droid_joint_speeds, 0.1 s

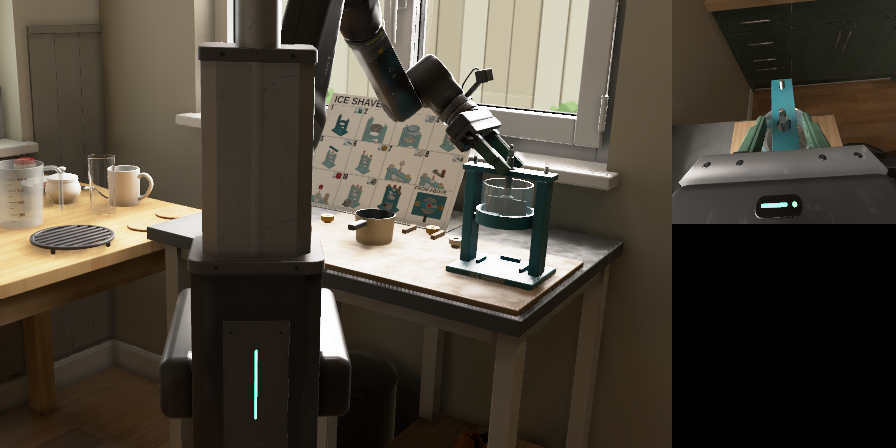R joints 39 33 100 -60 65 -54, 287 -453 220, -50 -60 -62, -77 63 0, 50. Torso joints 433. Base. Camera -1136 -4 505, 96 -9 -27, -9 -100 3

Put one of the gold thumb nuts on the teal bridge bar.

[-0.04, -0.09, -0.07, 0.08, 0.10, -0.13, 0.54, 0.001, 0.000, 0.000, 0.00]
